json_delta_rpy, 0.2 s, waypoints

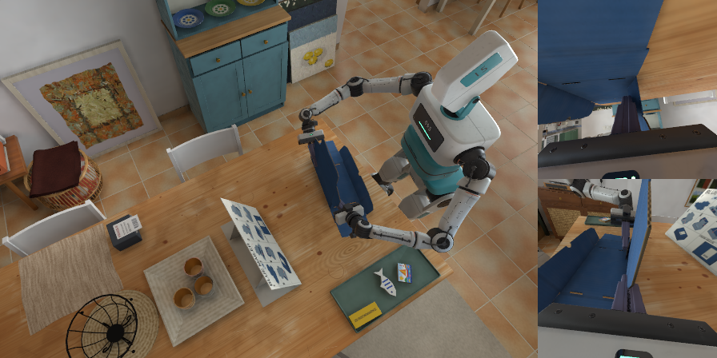R 556 -115 65, -2 89 -46, 100 2 0, 3. L 533 78 47, 14 -87 -47, 99 16 0, 0. Base. Camera 976 694 1429, -10 -49 -86, -97 22 -1

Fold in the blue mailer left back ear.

{"right": {"position": {"x": -2.7, "y": 1.3, "z": -7.0}, "rotation": {"roll": -0.3, "pitch": -0.1, "yaw": 0.5}, "grip": 0.00}, "left": {"position": {"x": -0.9, "y": 1.8, "z": 2.0}}, "base": {"forward": -0.1, "left": 0.0, "turn_left": 0.0}}
